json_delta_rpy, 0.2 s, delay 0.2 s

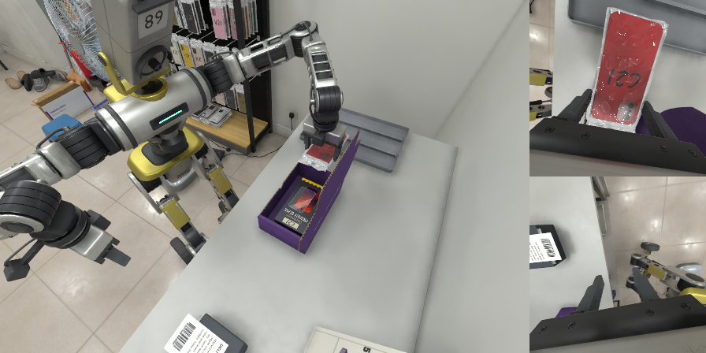R 331 -303 201, 0 7 -100, -94 -34 -2, 51. L 432 300 120, -2 12 -99, 98 20 0, 85. Base. Camera 715 -205 702, -46 42 -78, 71 70 -4

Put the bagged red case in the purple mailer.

{"left": {"position": {"x": 16.0, "y": -43.2, "z": -3.0}, "rotation": {"roll": 0.6, "pitch": 0.4, "yaw": 0.1}, "grip": 0.75}}
